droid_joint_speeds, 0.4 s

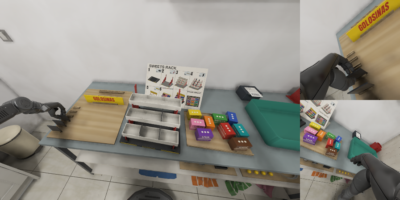R joints 104 138 -71 139 93 -80 19, 166 -477 292, 0 0 -100, 95 -30 0, 96, tips 15 -12 123, 21 106 124, 4 106 125, -13 107 122, -28 104 102. L joints 64 77 -81 62 109 -36 -26, 475 619 63, 0 0 -100, -100 0 0, 15, tips 15 -32 124, 24 -62 125, 6 -62 125, -10 -40 66, -21 -39 60. Torso joints 316. Base. Camera 84 9 613, 73 7 -68, 9 -100 0

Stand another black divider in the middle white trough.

[0.00, 0.00, 0.00, 0.00, 0.00, 0.00, 0.00, 0.00, 0.000, 0.000, 0.000, 0.000, 0.000, 0.000, 0.000, 0.000, 0.000, 0.000, 0.000, 0.000, 0.000, 0.000, 0.000, -0.01, 0.00, 0.00, 0.00, 0.00, 0.01, 0.00, 0.97, 0.002, -0.031, -0.005, -0.005, 0.018, -0.005, -0.003, 0.017, -0.006, 0.000, 0.000, 0.000, 0.000, 0.000, 0.000, 0.000, 0.000, 0.000, 0.000]
